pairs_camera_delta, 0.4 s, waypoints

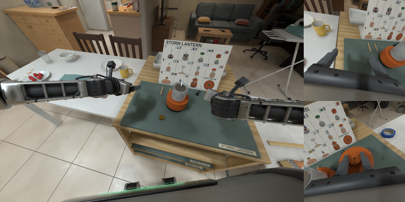R 314 -26 476, 48 -21 85, 83 43 -36, 35. L -114 -91 541, 37 -21 90, 89 35 -29, 97. Base. Head -6 51. Camera 1332, 0 -63 -78

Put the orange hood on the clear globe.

R: position x=-87 y=-86 z=-10 rotation rx=+0.0 ry=-11.5 rz=-13.8 grip=-10 | L: position x=-1 y=+0 z=+0 rotation rx=+0.0 ry=-0.1 rz=+0.0
